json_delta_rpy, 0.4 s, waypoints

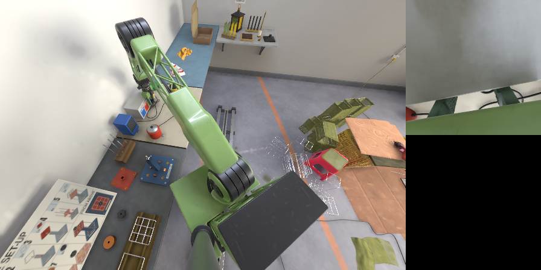R 993 95 44, 0 0 -100, 75 -66 0, 50. Base. Camera -1 160 922, 45 -27 -85, -51 -86 0

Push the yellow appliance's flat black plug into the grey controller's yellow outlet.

{"arm": {"position": {"x": -38.0, "y": -23.9, "z": 41.6}, "rotation": {"roll": 0.0, "pitch": -0.1, "yaw": 5.9}, "grip": 0.54}, "base": {"forward": 0.2, "left": 0.0, "turn_left": 0.1}}
